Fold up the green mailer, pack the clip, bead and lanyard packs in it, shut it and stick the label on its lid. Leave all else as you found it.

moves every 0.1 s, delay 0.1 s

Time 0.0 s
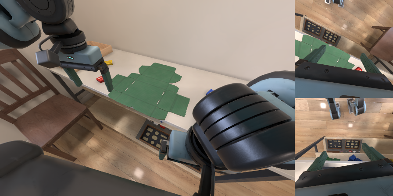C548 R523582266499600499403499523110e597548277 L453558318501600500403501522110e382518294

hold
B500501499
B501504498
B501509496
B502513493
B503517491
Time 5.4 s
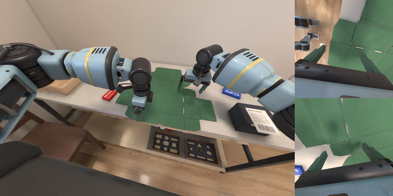C548 R559601357499599513402497522110e592549280 L493600324500600503522497597110e418536315

R499522507 L499520501
R499524505 L499522500
R499518502500500500497 L500517500501500500497
R499510500 L501509501
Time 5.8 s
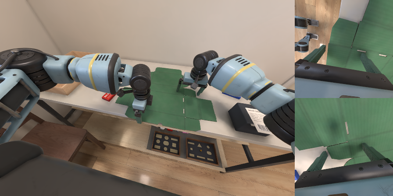C548 R559608359499599512402497522110e589553280 L493607324500600503522497598110e418540315

R497510501499500501497 L500509502499501500497
L500508501497501500497
R497510501500500502497 L500508500497501501497
hold
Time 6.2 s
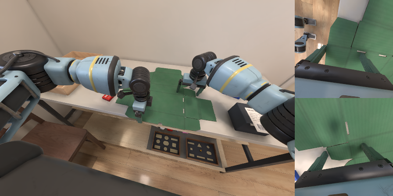C548 R559608360501599512402498522107e588553282 L493608325502600506522494597104e417541316

R497510500500500501497 L500508500497501501497
R497510501499500501497
R497510500499500502497
hold
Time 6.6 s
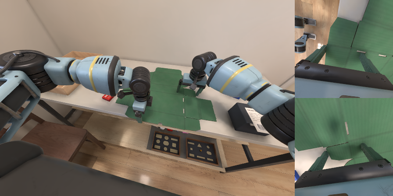C548 R559608360501599513403498522104e588553282 L493608325502600506522493597104e417541316

R497510500500500501497
R497510501500500501497
hold
R497510500499500502497
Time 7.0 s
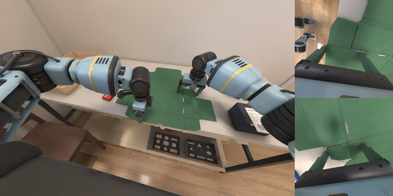C548 R559608360501599513403498522102e588553282 L493608325502600506522493597104e417541316

hold
R497510500499500501497 L500507500496500501500
R497510501500500501497 L500506500493500502500
L500504500489500503500
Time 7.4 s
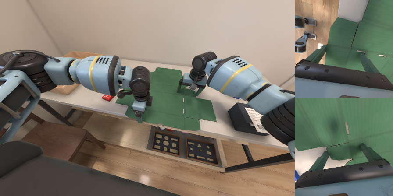C548 R559608360501599513403498522101e588553282 L493608325501600505522494597104e417541316

L500502500486500503500
R497510500499500501500 L500501500483500504500
R497508500498500498497 L500500501481500504497e514503502
R497506500498500494500 L500499502480500504497
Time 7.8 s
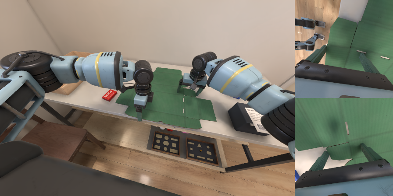C548 R559608360501599513403498522101e588553281 L493605326497599488522512597103e420541316

R497504500497500489500 L501499503481500505497
R496502500496500486500 L501500503481500505497
R496501501495500484497 L501500504481500504497
R495501501495500483497 L501500504483500503497
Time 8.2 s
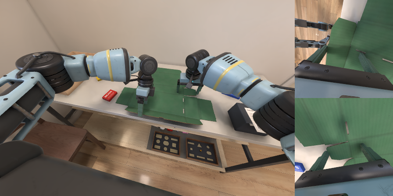C548 R559607360516598509403514522100e583551284 L494602327492593465521536591098e427543317

R494501501495500483497 L500501500494500501497
R494501501495500483497 L499500497507500498504
R493501501496500483497 L499495495518500496500e475484498
R493502501497500486497 L500489493523496495497e473479497
